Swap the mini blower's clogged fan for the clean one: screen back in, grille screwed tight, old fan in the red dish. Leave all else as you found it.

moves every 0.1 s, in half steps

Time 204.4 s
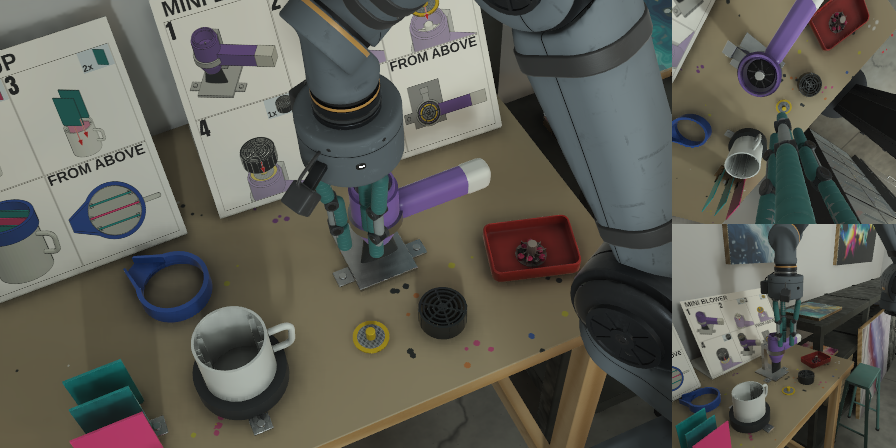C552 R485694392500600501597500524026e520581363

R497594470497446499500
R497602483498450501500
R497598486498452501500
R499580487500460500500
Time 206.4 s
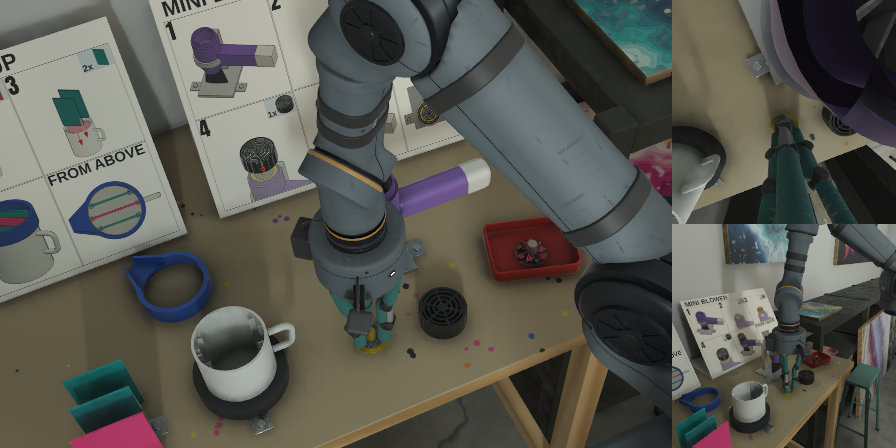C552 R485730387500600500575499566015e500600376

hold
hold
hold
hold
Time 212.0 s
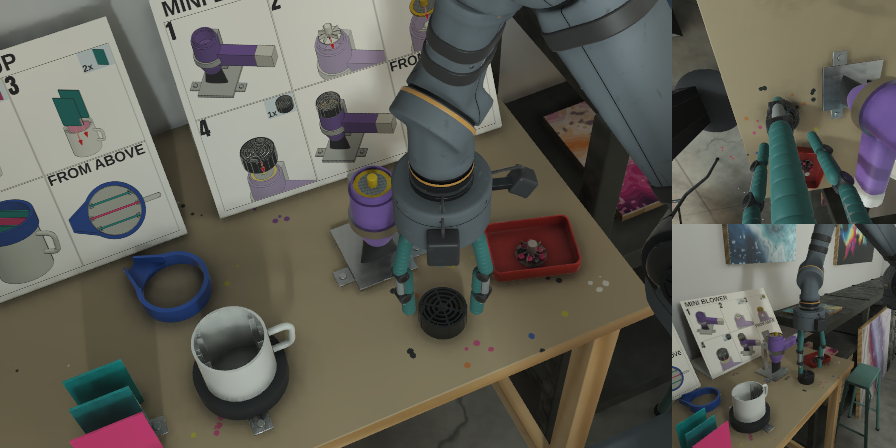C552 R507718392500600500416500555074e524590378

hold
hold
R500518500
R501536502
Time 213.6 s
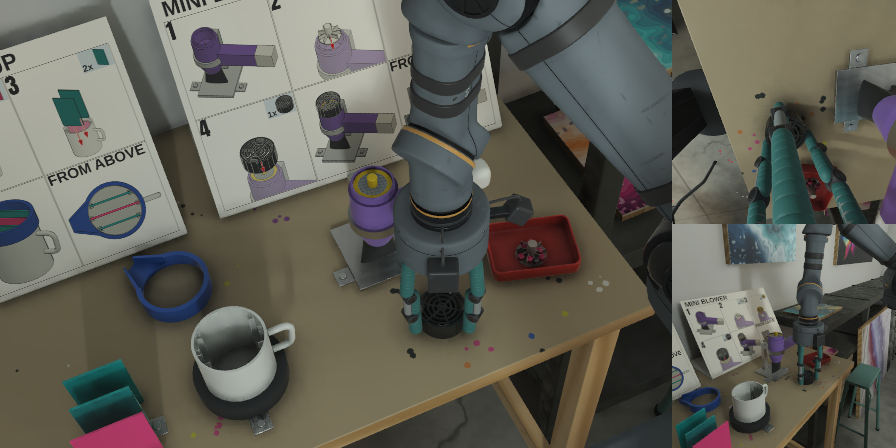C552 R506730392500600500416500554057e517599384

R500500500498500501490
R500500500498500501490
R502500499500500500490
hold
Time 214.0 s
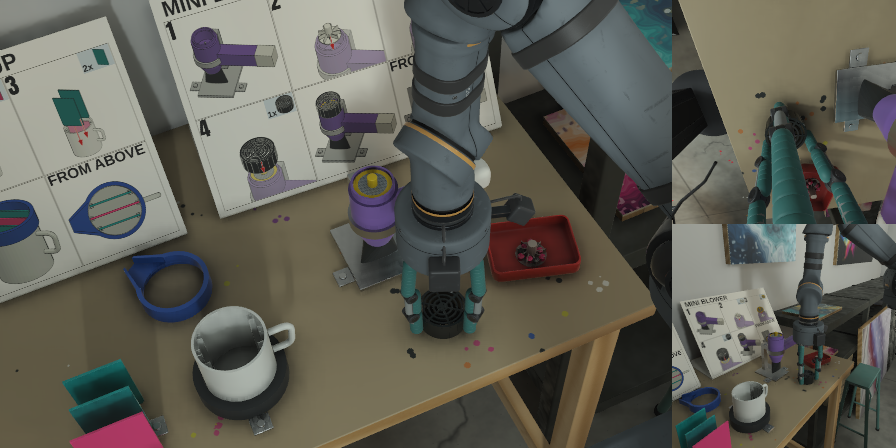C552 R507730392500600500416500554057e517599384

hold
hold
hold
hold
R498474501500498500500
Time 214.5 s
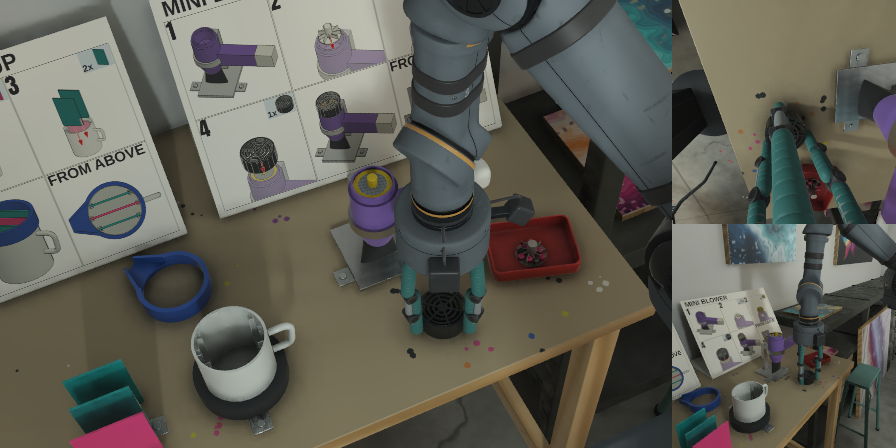C552 R507730392500600500416500554057e517599384

R497444504500494500500
R497420506500486500500
R493406508499476498500
R490400510499472498500
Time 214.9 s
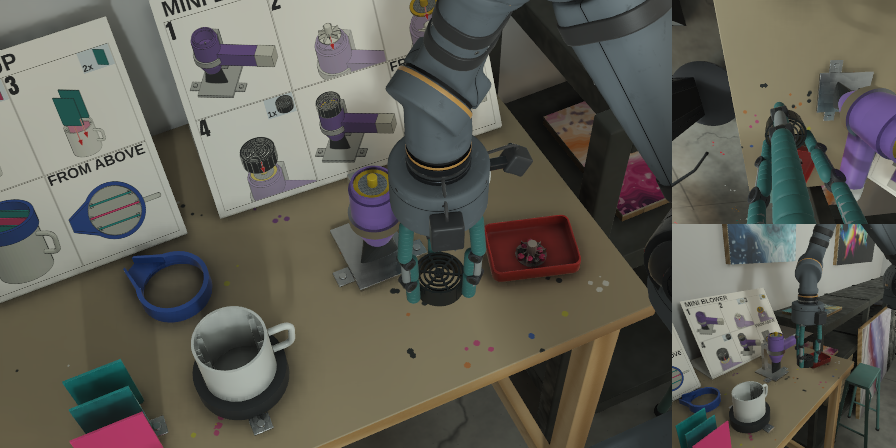C552 R505711393500600500409500542057e527587377

R491400512499472498500
R492400511499472498500
R490400515500470500500
R477414529500468500500
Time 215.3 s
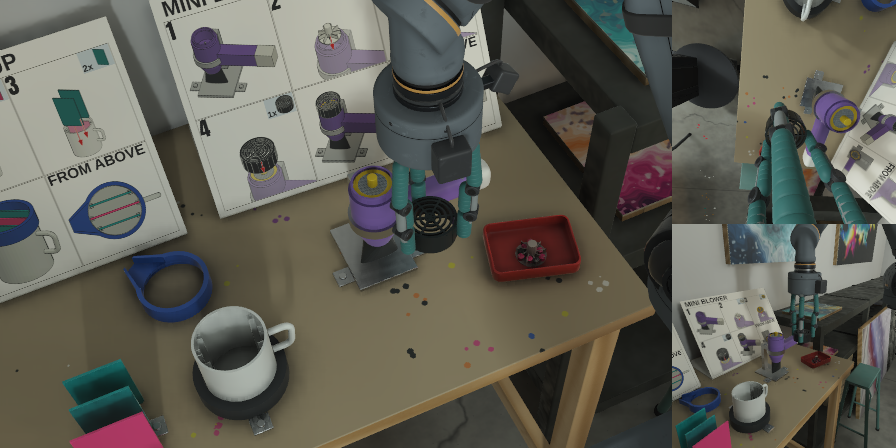C552 R503689396499600500402499521057e539579368

R461432545499466498500
R445462562499468498500
R439488571500472500500
R448500563501476502500
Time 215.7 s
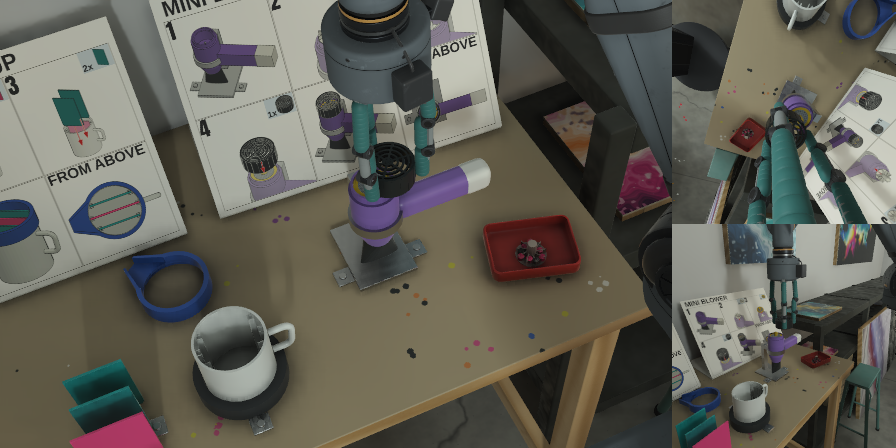C552 R493681408501600499400501501057e533583373

R464502546501484502500
R481500524503492501500
hold
hold
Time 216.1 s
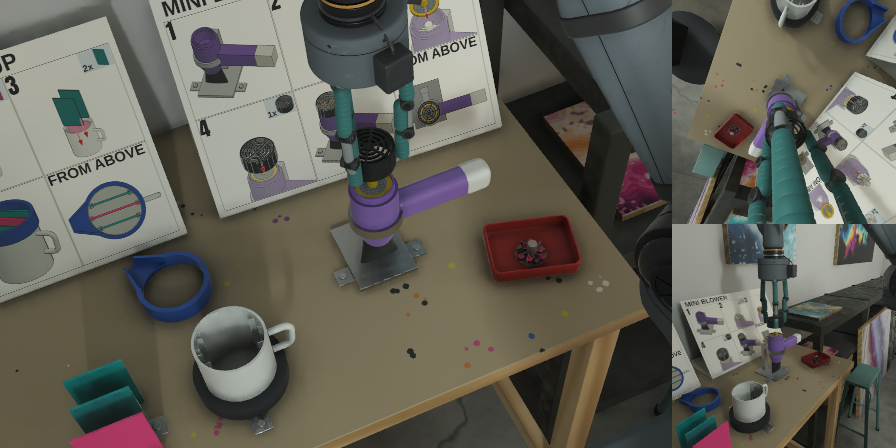C552 R488681414500600500400500493057e529586377

hold
R501520502496500505500
R501538502490500508500
R501538502490500508500
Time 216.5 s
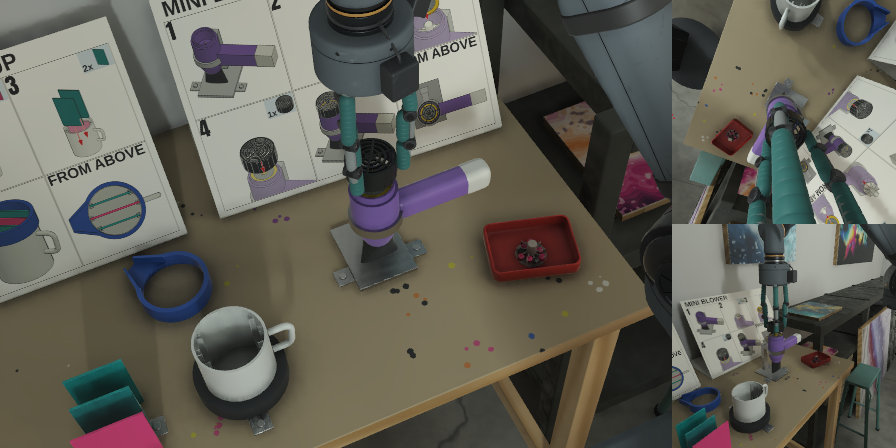C552 R488687414497600495400497493057e529588380

R501528502
R499516498499500503500
R497506495
R498506497506500494500
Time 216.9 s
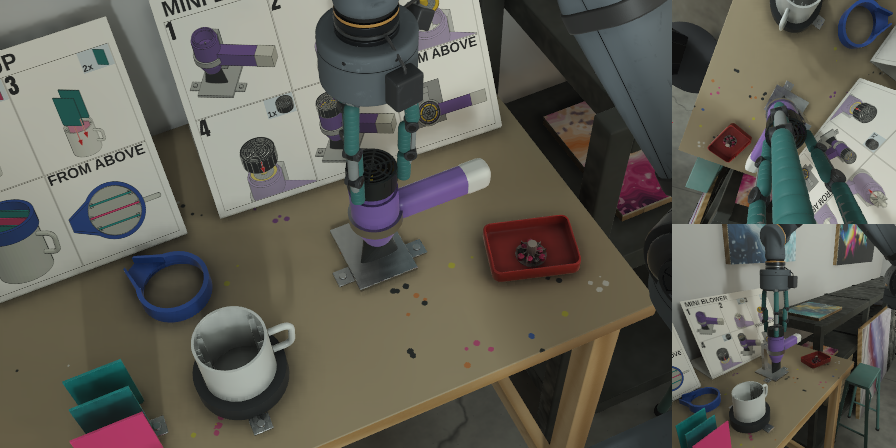C552 R488690414496600495400496493057e529589382

R497508499511500491500
R496504497508500493500
R497502499
hold
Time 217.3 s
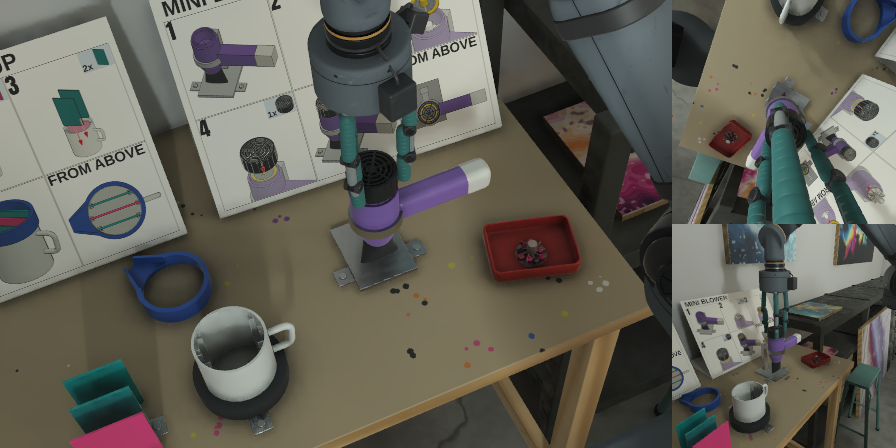C552 R488691414499600499400499493057e527589380

hold
R497502499500542500500
R498502501502586499500
R498502501501600497500
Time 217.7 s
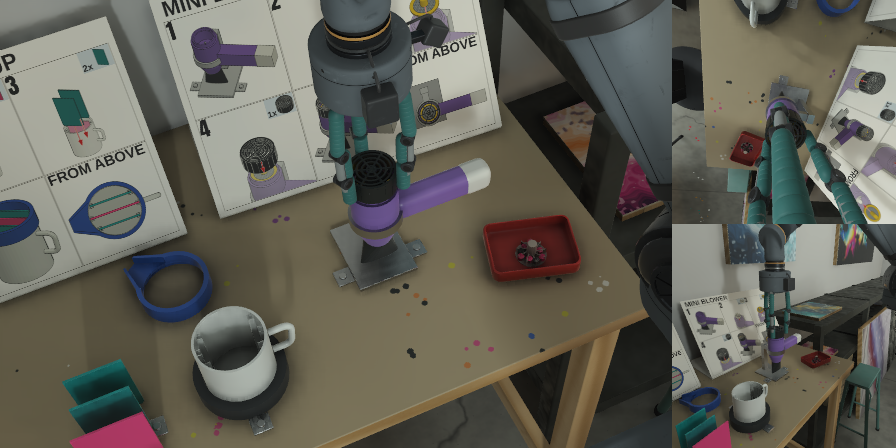C552 R488691414499600500406499534057e527588379

R498502501499602498500
R498502501499602498500
R499502498499600498500
R499502498499600498500
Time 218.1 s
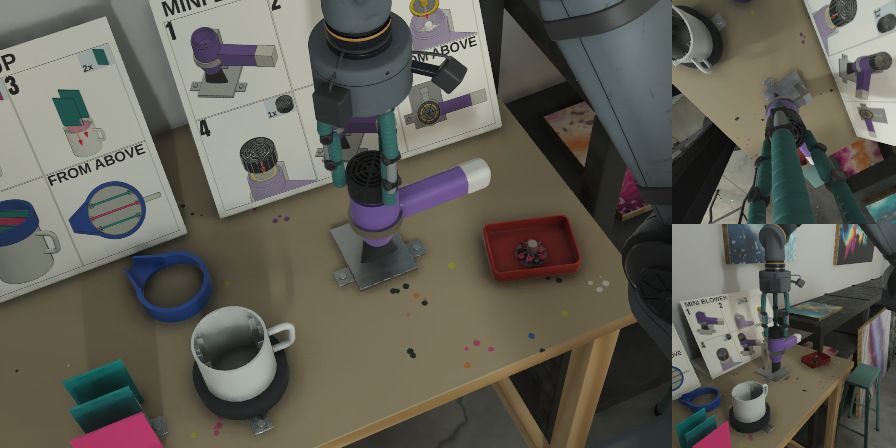C552 R488691414499600500457500590057e525588379

R499502498499600498500
R499502498499600498500
R499502498499600498500
R499502498499602498500
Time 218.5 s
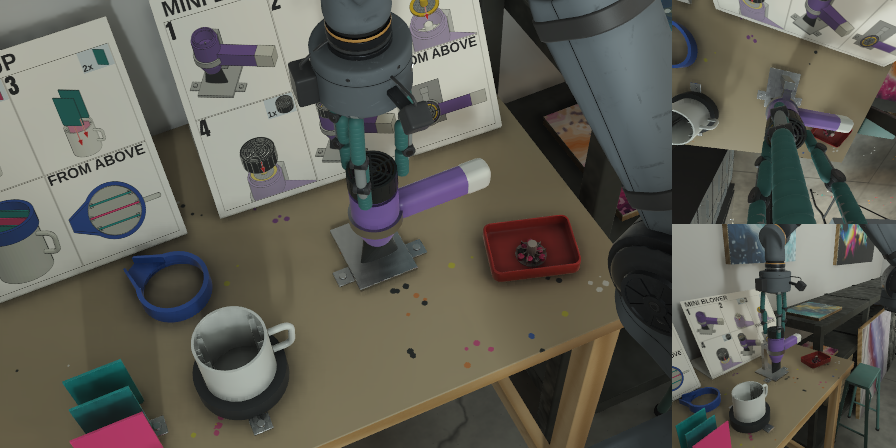C552 R488691414499600501532500595057e524587377

R499502498499602498500
R499502498497600499500
R499502498497600499500
R499502498497602499500
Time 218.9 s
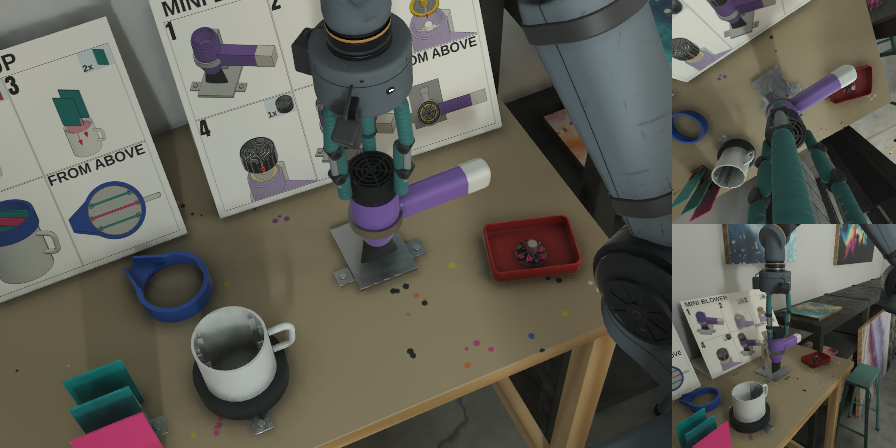C552 R488691414499600501590500544057e522586376

R499502498497600499500
R497502499497600499500
R497502499497600499500
R497502499497602499500
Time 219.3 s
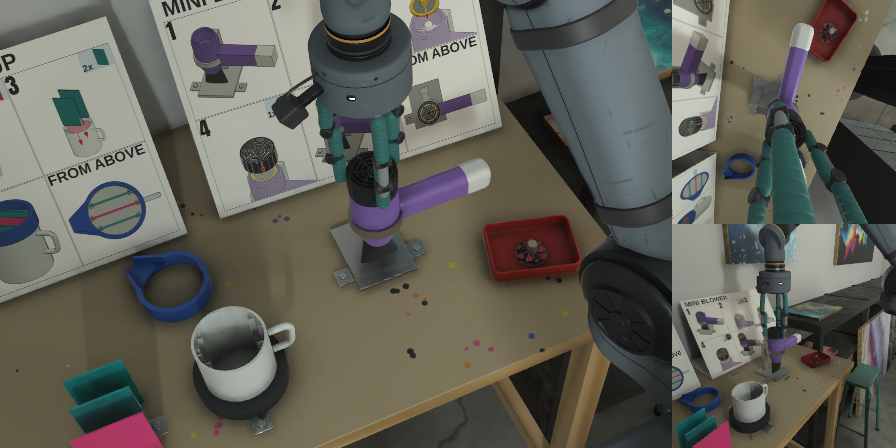C552 R488691414500600501595501469057e521586375

R497502499497602499500
R496502497497600499500
R497502499497600499500
R497502499498600501500
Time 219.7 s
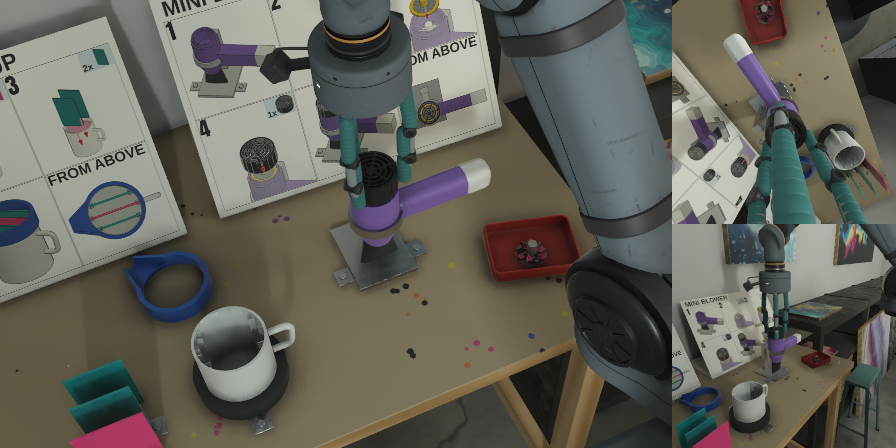C552 R488691414500600500546500411057e519587374

R497502499498600501500
R497502499498600501500
R497502499500602500500
R497502499500602500500
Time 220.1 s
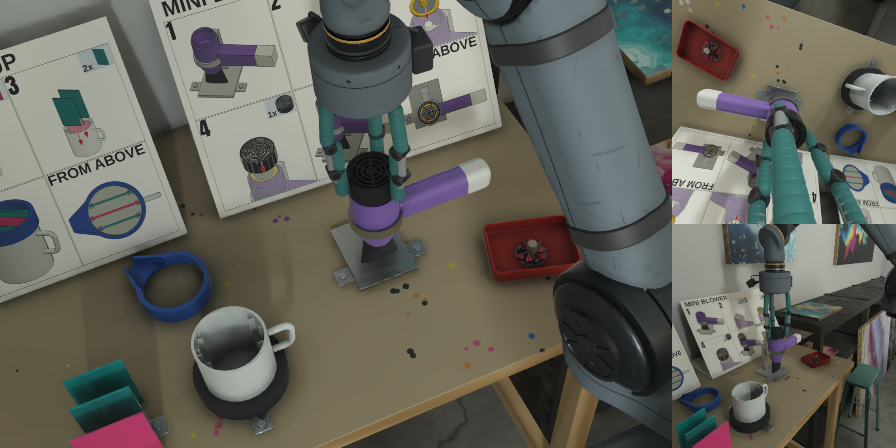C552 R488691414500600500471500404057e517587372

R497502499500594500510
R497502499500558500509
hold
R500500500500502500500
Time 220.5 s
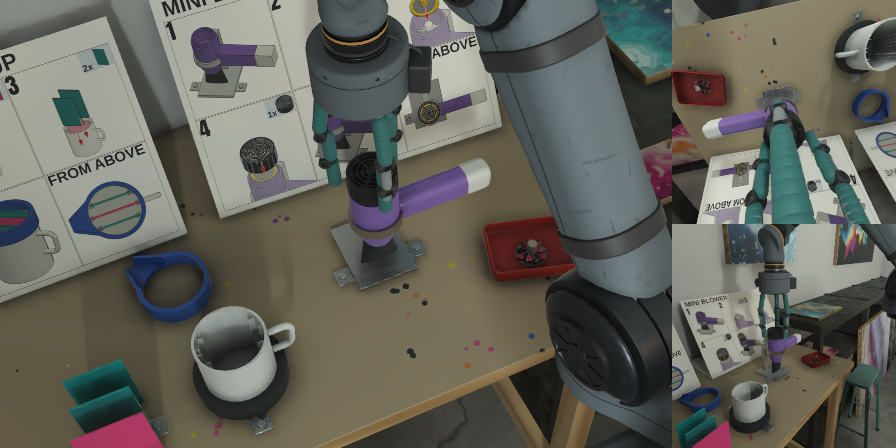C552 R488692414500600500439500420066e516588371

R503500501500494500500
R501500502498458501500
R500500500498420501500
R500500500500404500500
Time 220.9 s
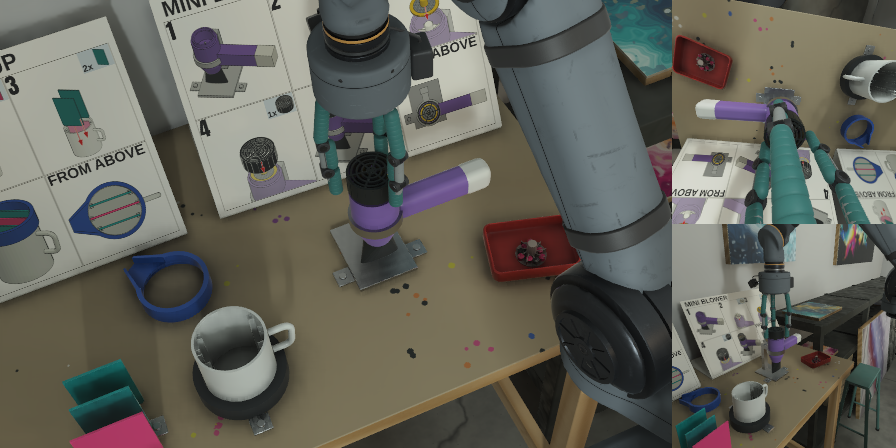C552 R488692414500600499476499403066e517587372

R500500500500402500500
R500500500500404500500
R500500500499404503500
R500500500499402503500
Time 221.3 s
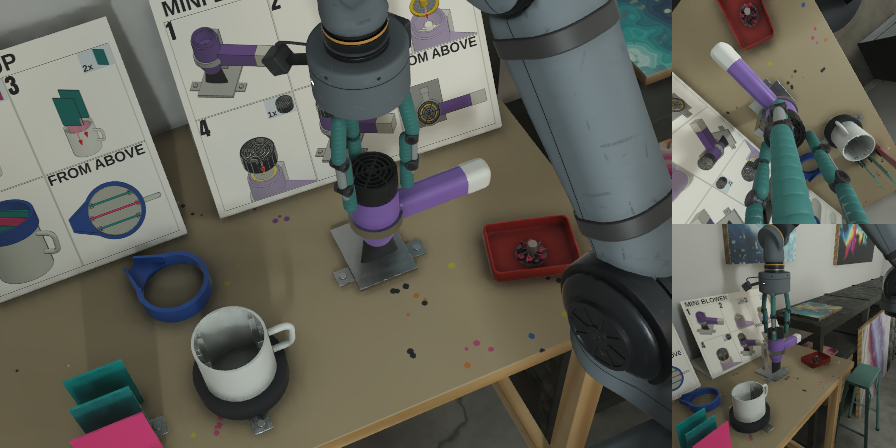C552 R488692414500600500549500413066e518587374

R501500502498402501500
R500500500500404500500
R500500500500404500500
R500500500498404501500
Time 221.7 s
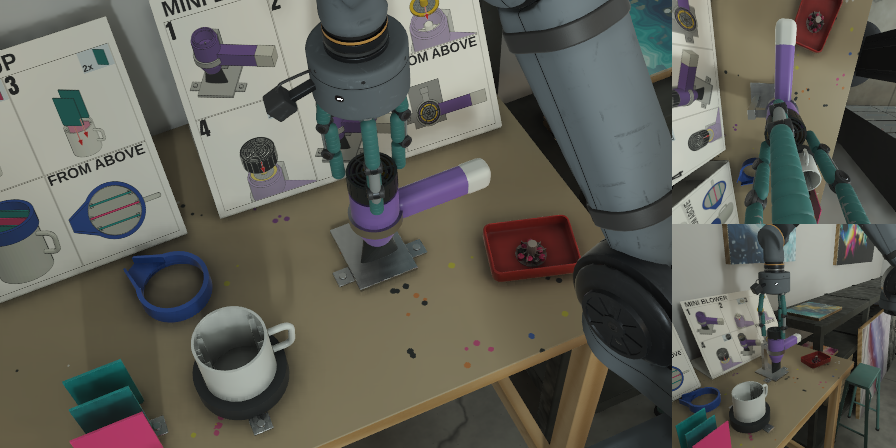C552 R488691414500600500595500470066e520587375

R500500500498404501500
R500500500499402503500
R500500500499402503500
R501500502500404500500
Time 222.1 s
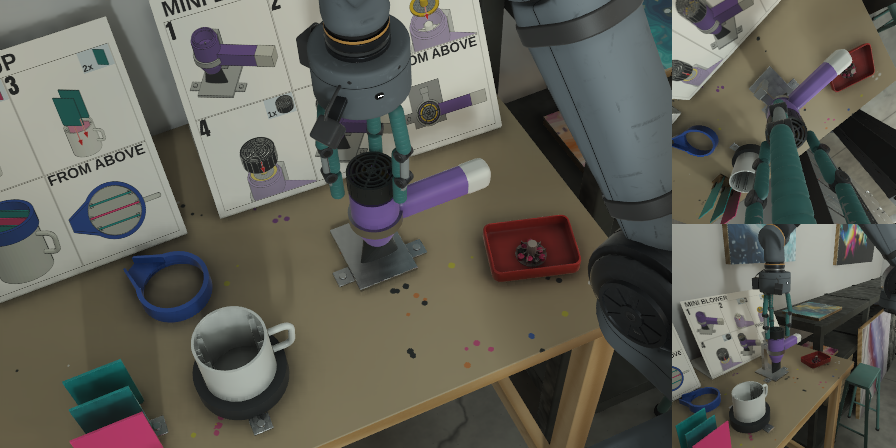C552 R488691414500600500590500543066e522587376

R501500502500404500500
R500500500498404501500
R500500500498402501500
R500500500500402500500
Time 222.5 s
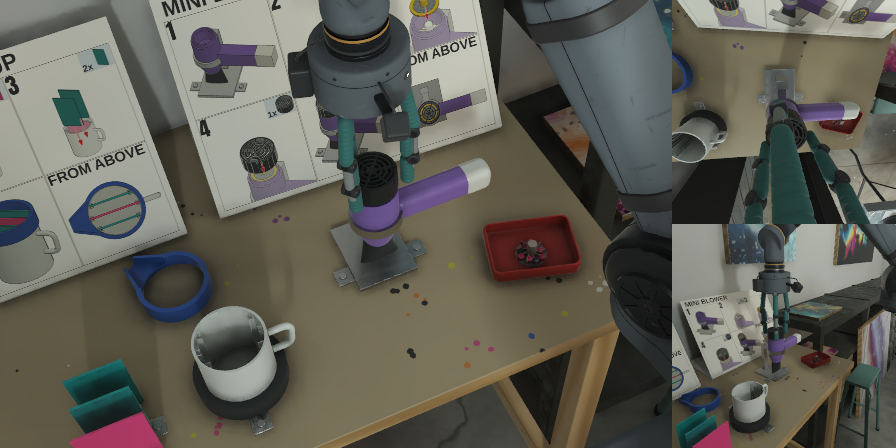C552 R488691414500600500545500589066e523587378

R500500500500410500460
R500500500498444501460
R500500500498482501460
R500500500500498500460
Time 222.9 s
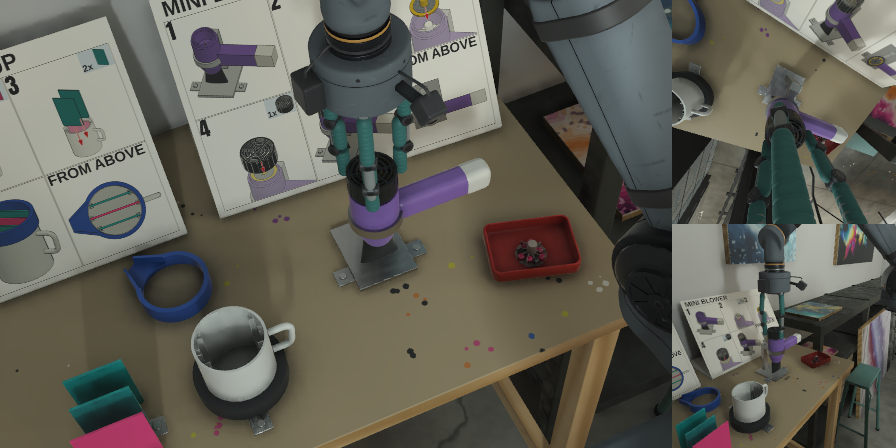C552 R488691414500600499503501600057e524588378

R497500499500502500490
R497500499500502500490
R497500499500500500490
hold
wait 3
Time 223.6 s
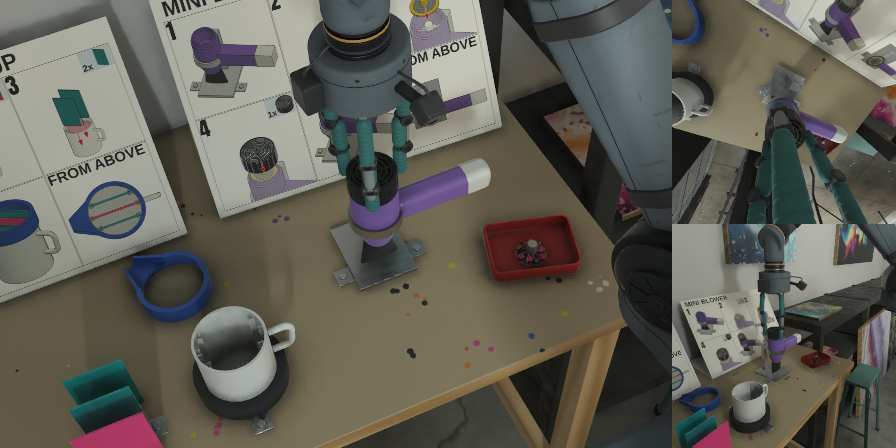C552 R488691414500600499503501600057e524588378

R497502499500544500500
R497502499500586500500
R498502501500598500500
R498502501502600499500
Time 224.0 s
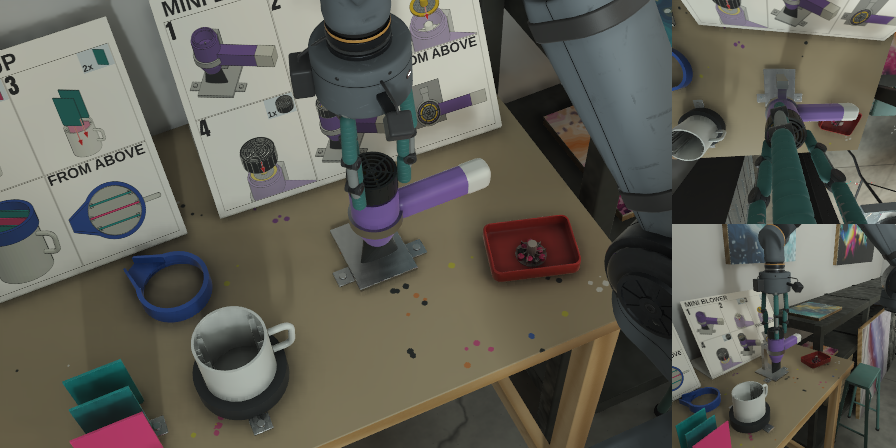C552 R488692414499600499551501586057e523587378

R498502501501600497500
R498502501499598498500
R498502501499600498500
R498502501501600497500
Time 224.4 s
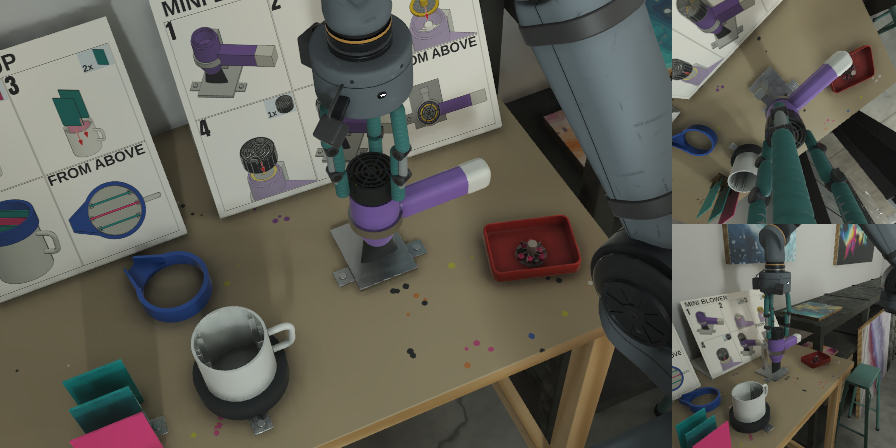C552 R488692414499600500596501527057e522587377

R498502501499598498500
R500502500499600498500
R500502500499600498500
R500502500499600498500
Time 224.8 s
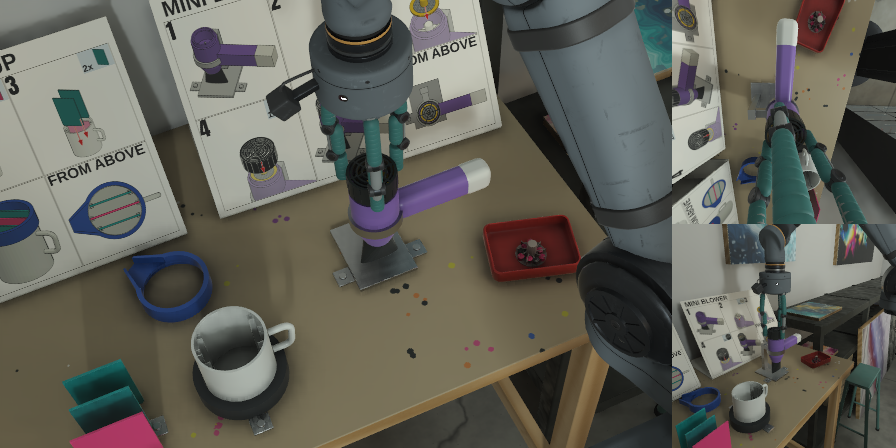C552 R488692414499600500588501453056e520587375

R500502500499600498500
R500502500499598498500
R500502500499598498500
R500502500499598498500
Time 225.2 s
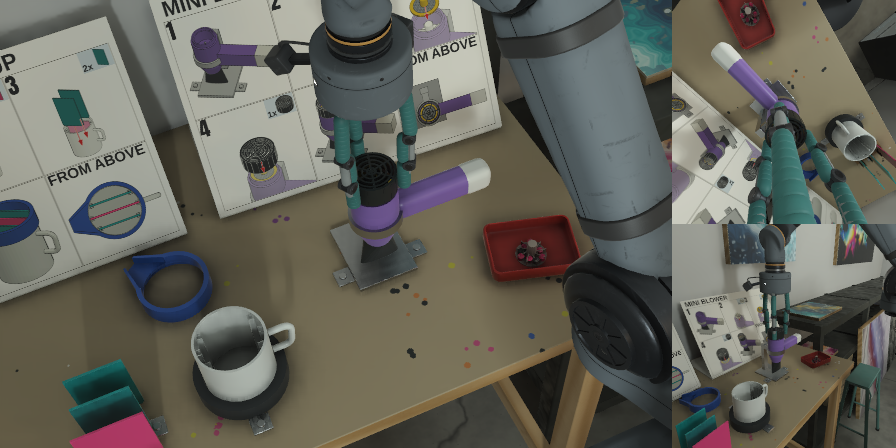C552 R488692414499600500531501405057e518587374

R500502500499598498500
R500502500497600499500
R499502498497600499500
R499502498497590499510
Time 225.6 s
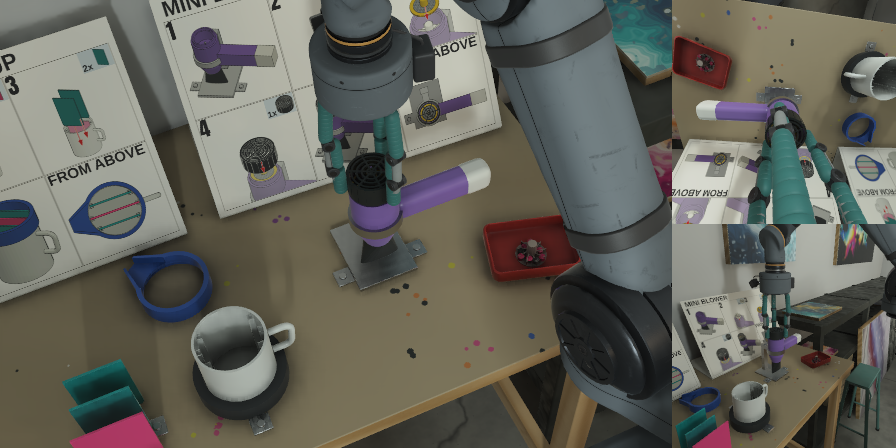C552 R488692414499600500456500410057e517587372

R499502498497556499509
hold
R501500502
R501500502500492500500
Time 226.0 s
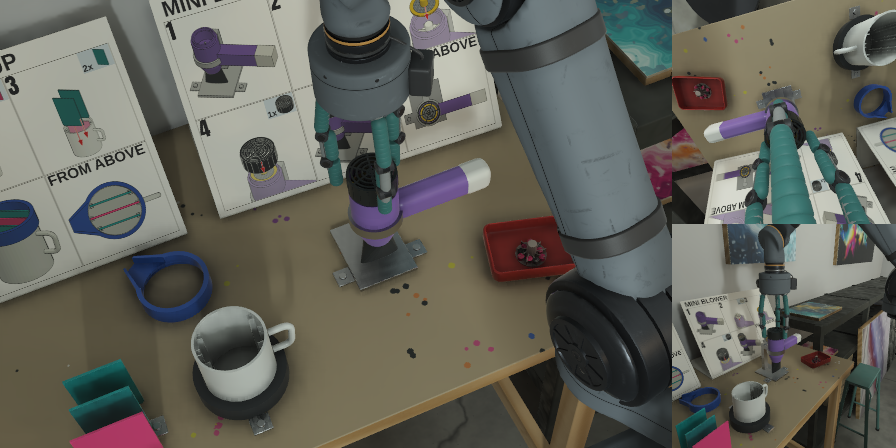C552 R488692414499600499436499424066e516588372

R500500500500454500500
R500500500500414500500
R500500500500396500500
R500500500500394500500
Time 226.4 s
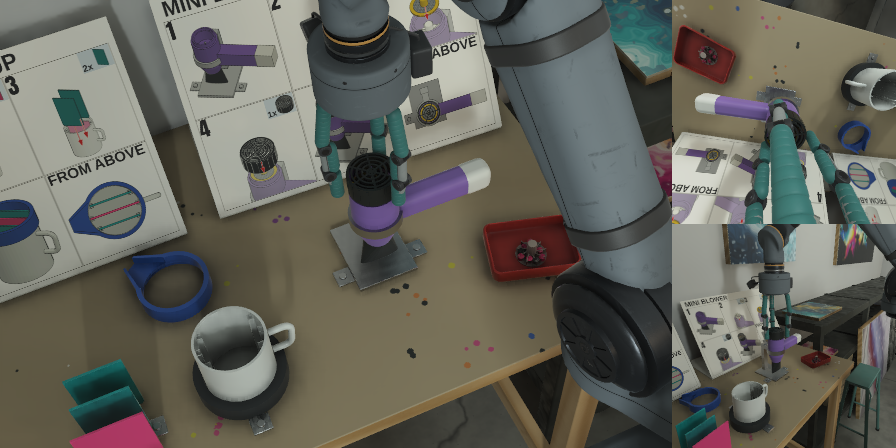C552 R488692414500600500485500401066e517588373

R500500500499394503500
R500500500499394503500
R501498502500392500500
R500500500500394500500
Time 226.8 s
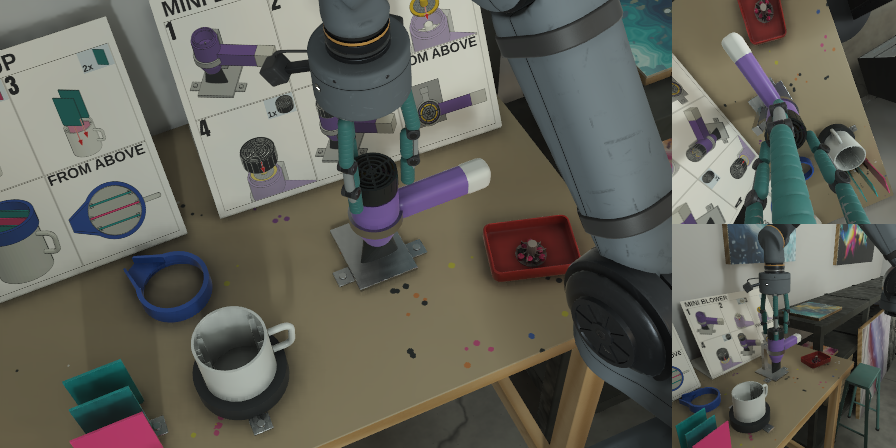C552 R488692414500600500563500422066e518587374

R499500498498394501500
R500500500498394501500
R501500502498394501500
R500500500498394501500
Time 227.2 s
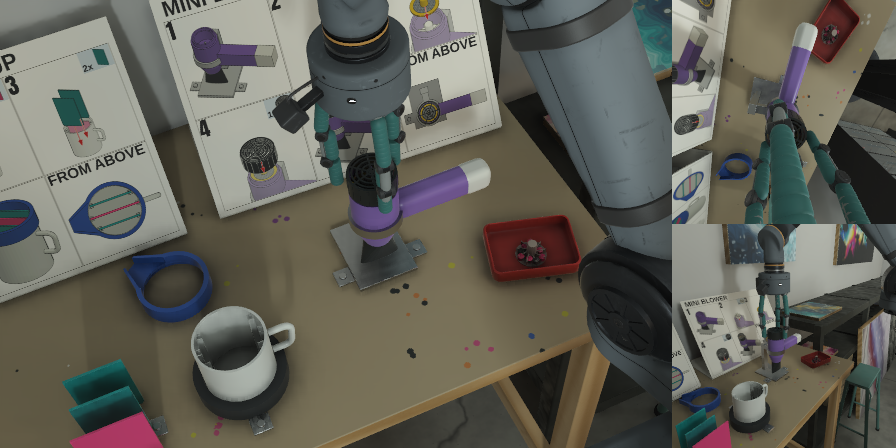C552 R488692414500600500598500482066e520587376

R500500500499394503500
R500500500499396503500
R500500500498394501500
R500500500500394500500
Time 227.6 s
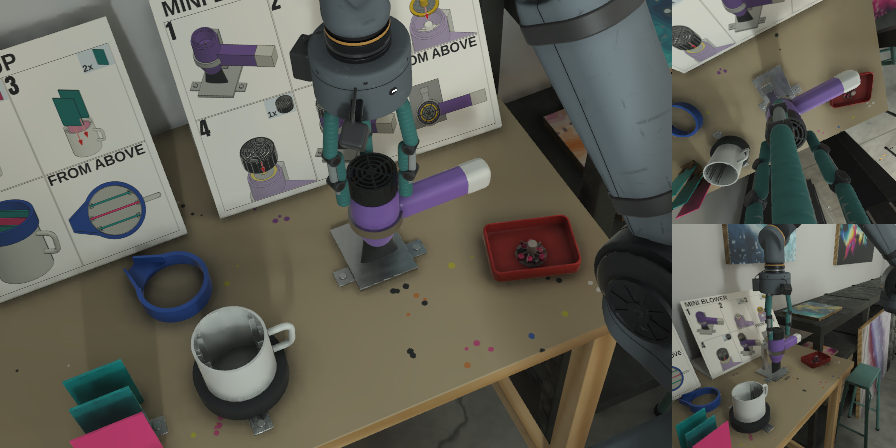C552 R488692414500600500573500568066e522587377

R500500500500394500500
R500500500498402501460
R501500502498440501460
R500500500500480500460
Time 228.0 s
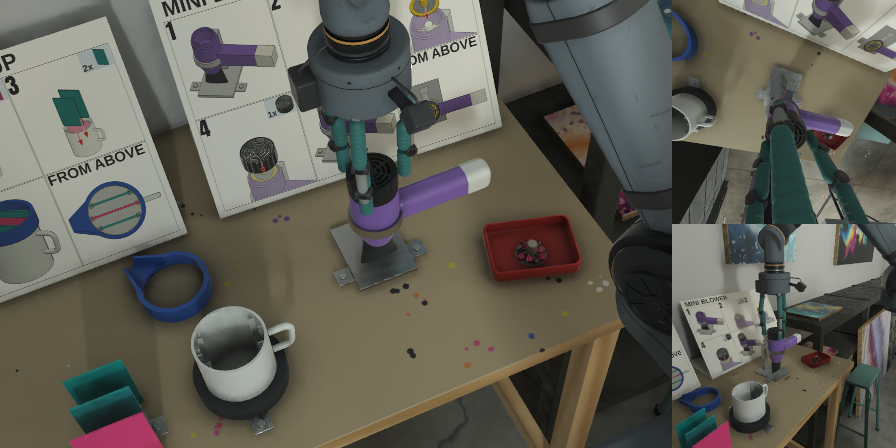C552 R488692414500600500515500599062e524588378

R499500498500498500460
R500500500500502500490
R500500500500502500490
R500500500500500500490
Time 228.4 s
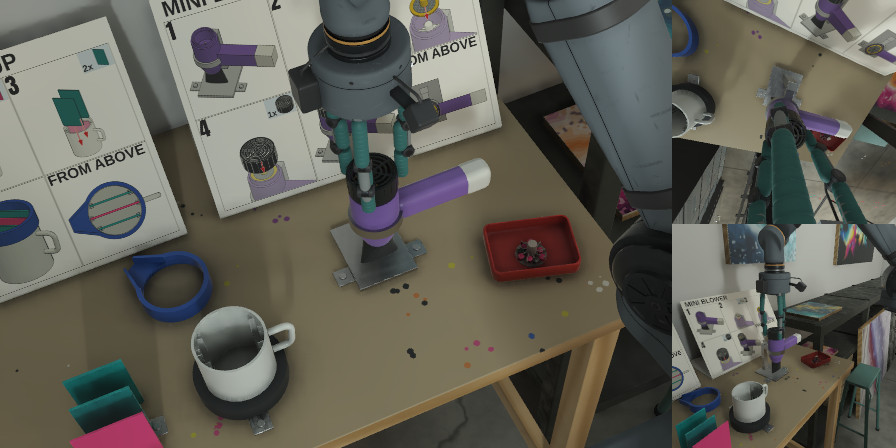C552 R488692414500600500514500599057e524588378

hold
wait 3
R498500501500546500500
R497502499500592500500
R497502499500606500500
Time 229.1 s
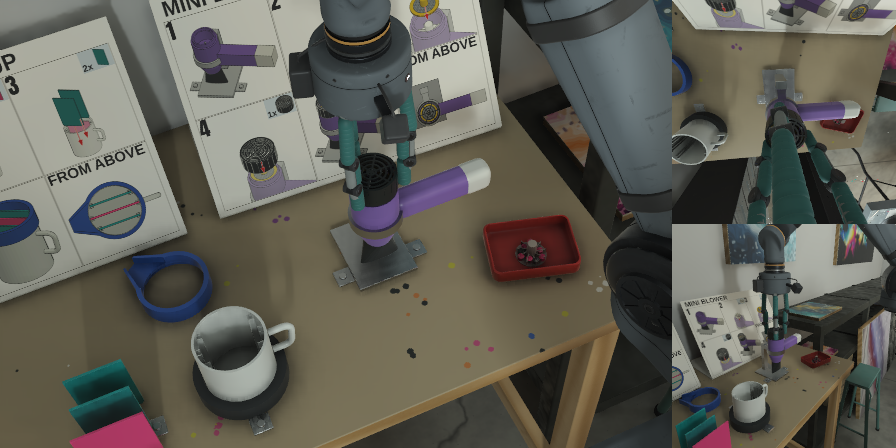C552 R488692414500600500556501583057e523587378

R497502499500606500500
R497502499499606498500
R497502499499606498500
R497502499501608497500
